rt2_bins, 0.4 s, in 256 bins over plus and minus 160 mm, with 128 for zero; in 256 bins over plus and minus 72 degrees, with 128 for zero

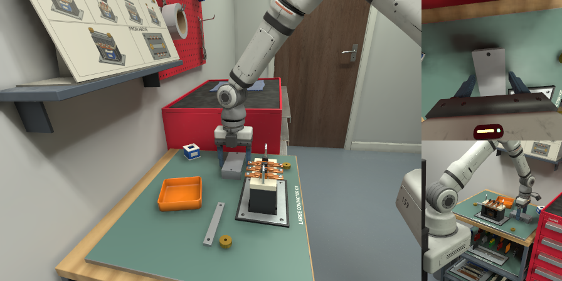R 580 -162 834, 0 0 -100, -100 -4 0, 76. Base. Camera 429 458 1199, 31 -86 -40, -95 -31 -7

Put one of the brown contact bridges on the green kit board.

0 127 130 167 128 128 128 178 128 128 128
